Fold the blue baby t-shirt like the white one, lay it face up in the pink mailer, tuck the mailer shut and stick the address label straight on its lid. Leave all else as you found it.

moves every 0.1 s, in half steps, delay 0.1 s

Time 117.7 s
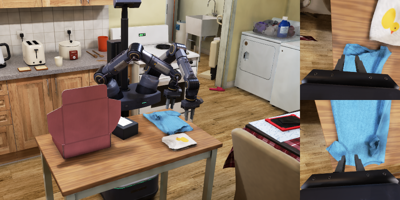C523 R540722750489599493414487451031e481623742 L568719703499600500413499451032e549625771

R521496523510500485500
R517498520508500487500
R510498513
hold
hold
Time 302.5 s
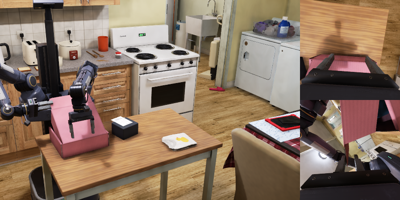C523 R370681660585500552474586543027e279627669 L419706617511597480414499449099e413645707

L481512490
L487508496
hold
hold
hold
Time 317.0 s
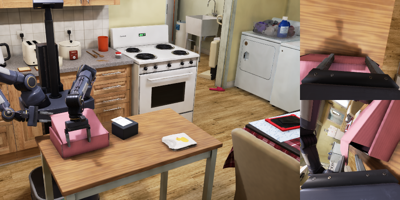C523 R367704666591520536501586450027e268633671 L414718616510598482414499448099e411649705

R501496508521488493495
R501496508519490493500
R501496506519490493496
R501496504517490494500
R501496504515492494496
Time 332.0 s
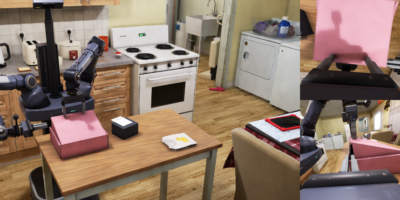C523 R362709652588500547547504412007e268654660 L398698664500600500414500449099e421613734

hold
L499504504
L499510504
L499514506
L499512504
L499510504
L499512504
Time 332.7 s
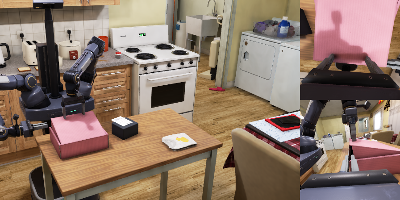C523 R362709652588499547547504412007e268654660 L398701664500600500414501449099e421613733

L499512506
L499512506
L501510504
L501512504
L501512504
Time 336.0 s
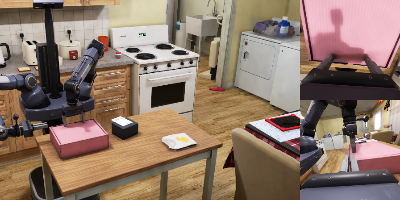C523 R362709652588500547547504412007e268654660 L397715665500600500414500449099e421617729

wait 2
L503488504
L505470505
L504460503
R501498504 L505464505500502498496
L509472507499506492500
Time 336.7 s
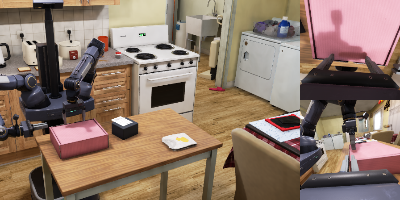C523 R362709652588499547547504412007e268654660 L398710666500600500414500449099e422615731

L511480511498510484500
L516484514497514480500
L520486517497516478496
L525486523497516476500
L529486524497516476496
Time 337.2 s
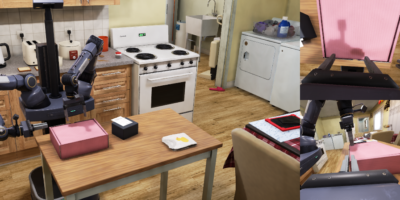C523 R362709652588499547547504412007e268654660 L401705668513599498410511458092e418611735

L534486528497518474500
L536488529497518474496
L539490533498518472500
L541490535498520472496e497484525
L545490538498520470500
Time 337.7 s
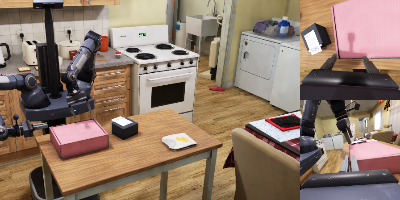C523 R362709652588499547547504412007e268654660 L409702674534594491409530471084e415605741

L545494538496520472496
L543496537496520470500
L541496535496520470496
L539498533498520468500
L534500530498520470496
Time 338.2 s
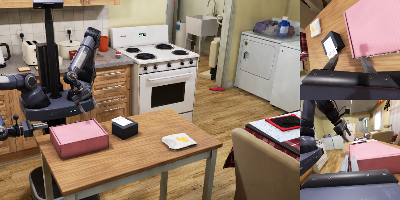C523 R362709652588499547547504412007e268654660 L421701683555581480416553486072e414601748

L532504530496520470500
L532508532496522470496
L530510530498520470500
L530514530498520470496
L528516529496520470500
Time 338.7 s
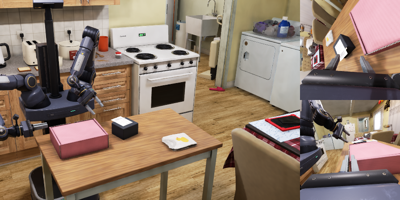C523 R362709652588500547547504412007e268654660 L429702690569563466432574499064e411600748

L528516529496520472496
L527516525496520472500
L529518522497518474496
L529520520497518474500
L529518518497518476496
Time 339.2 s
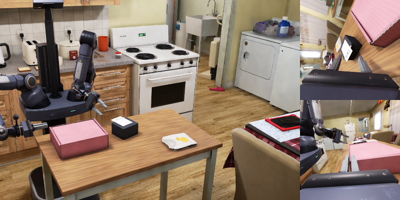C523 R362709652588500547547504412007e268654660 L437707697576544451453588506052e408606737

L528518516497516476500
L528516514497514478496
L527518508499514478500
L529518504499514480496
L530520498498514482500
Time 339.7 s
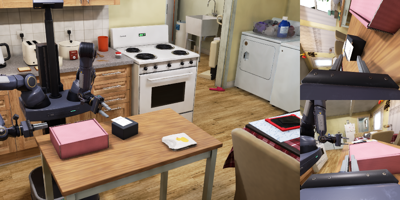C523 R362709652588500547547504412007e268654660 L444712700575527440473596510044e409620721

L532520496498512484496
L529518494498510484500
L526514495498508486495
L514508498499506492500
hold
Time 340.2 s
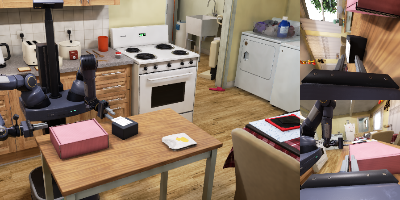C523 R362709652588500547547504412007e268654660 L451717698571515432488599510031e412635711

L500500502
hold
L502500502500500500497
L506498497
L509498493500500500495
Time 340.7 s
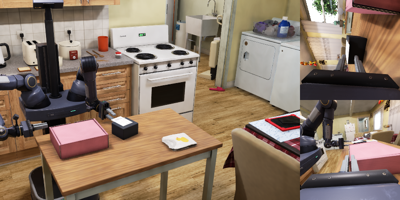C523 R362709652588499547547504412007e268654660 L452717697571514431490599510028e413636711

L513498490
L515496488498500500495
L516496486
L516498486500500498497
L515498488
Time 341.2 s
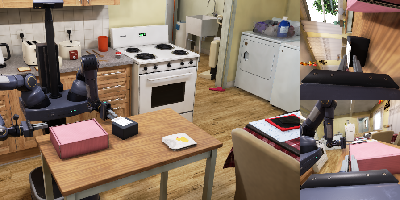C523 R362709652588499547547504412007e268654660 L455717694571514431490599509015e414634712

L511498492
hold
L502500500
hold
L500498502500500500496
hold
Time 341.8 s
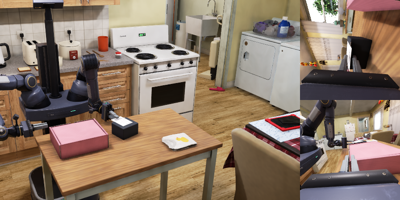C523 R362709652588500547547504412007e268654660 L457717692571514431491599510015e414633713

hold
L500500502498500500497
hold
L500500502500500500497
hold
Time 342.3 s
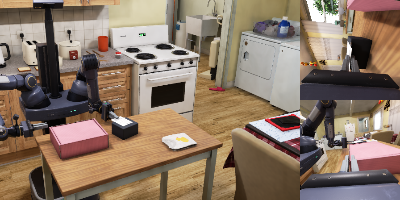C523 R362709652588500547547504412007e268654660 L457716692571513431491599509002e414634713

hold
hold
L501506504503500504500
hold
hold
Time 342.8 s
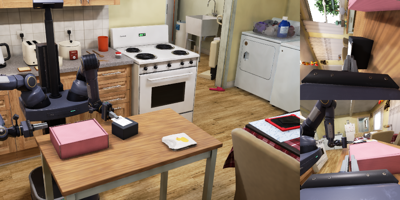C523 R362709652588499547547504412007e268654660 L457716692571512431491599508000e414633713

hold
L501502504
L501500504
L501496504
L501492504
L501488504
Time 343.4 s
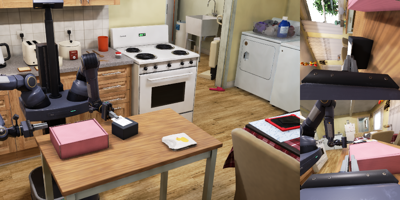C523 R362709652588500547547504412007e268654660 L457716692571514431490599510000e414632713

L500486502
L500486502
L501486504
L501486504
L500488502
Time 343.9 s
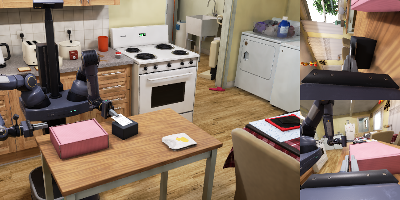C523 R362709652588499547547504412007e268654660 L457712692571514431490599510000e414628716

L500488500
L502486500
L502486502
L502488502
L502488502
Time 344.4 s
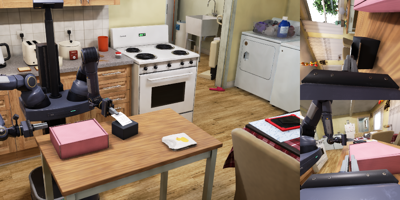C523 R362709652588499547547504412007e268654660 L458709691571514431490599510000e413624719

L502490502
L500492502
L500492500
hold
hold
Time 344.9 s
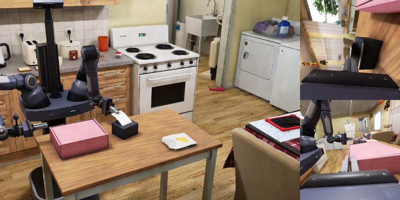C523 R362709652588499547547504412007e268654660 L458707691571514431490599510000e413622721

hold
hold
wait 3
L500488500e489490506
L500476498e486478518
L498468498
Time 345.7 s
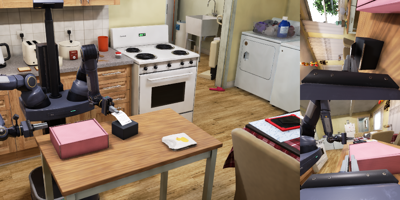C523 R362709652588500547547504412007e268654660 L458705690571514431490599510000e412621721

L496466499498502498500
L494466497
L493470495
L491476493
L489482491500502498500
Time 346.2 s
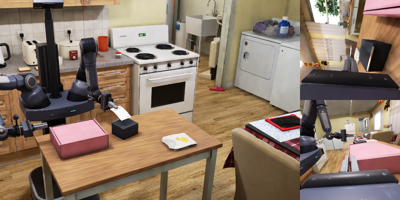C523 R362709652588499547547504412007e268654660 L456698689570513430491599509000e410613729

L484486488498504498500
L482488486498506500500
L476490483500506500500
L469492480500506500500
L462492475498506500500
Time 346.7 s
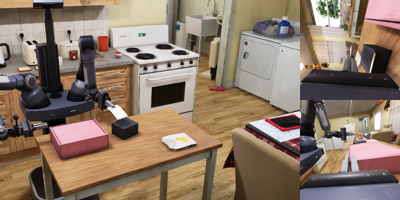C523 R362709652588500547547504412007e268654660 L451695685567512427492599509000e407610732

L458492473498506500500e469498496
L456494472500506498500
L452494470500506498500
L452496470500506500500
L452496470500506500500
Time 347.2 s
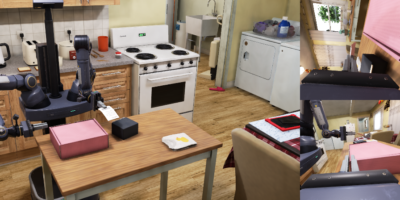C523 R362709652588499547547504412007e268654660 L439693677564511424493599508000e400609731

L451496468500506500500
L452496470498506500500
L456498474498506500500
L458500473498508500500e473506494
L460500475500506500500
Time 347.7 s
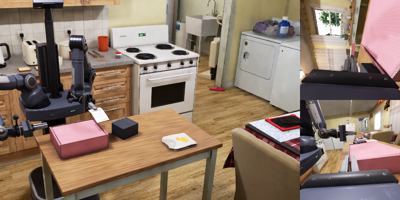C523 R362709652588499547547504412007e268654660 L427693669559510420494599508000e394609730

L460500475500506500500
L462502475500506500500
L462504475500506500500
L463504479500506500500
L465504480500506500500
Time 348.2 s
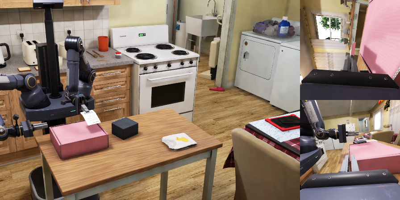C523 R362709652588500547547504412007e268654660 L417694662555510417494599509000e388611729

L467506480500506500500
L469506480500506500500
L471506482
L474504483500504500500
L474506485500504500500
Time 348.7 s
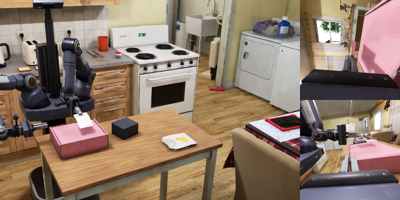C523 R362709652588500547547504412007e268654660 L408695656551511415495599509000e384613727

L476504487498504500500
L478504489498504500500
L483504490
L491502495500502500500
hold
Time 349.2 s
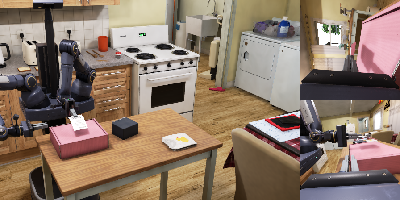C523 R362709652588499547547504412007e268654660 L403697653549510413495599509000e381616725

hold
hold
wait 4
R500498502502502500500
R498496500 L503502504
R496492501504504501500e491498505 L503506504502500500500
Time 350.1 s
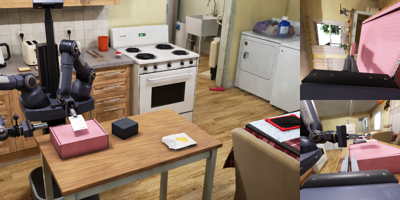C523 R362709652588499547547504412007e268654660 L403697653549510413495599509000e381616725

R496490499504506503500e489494508 L503508504502500502500
R496490499507508505500e487490510 L501508504
R498490498504508503500 L501508504
R496488499504506503500 L500508502502498500500
R496488499506506503500 L502508502
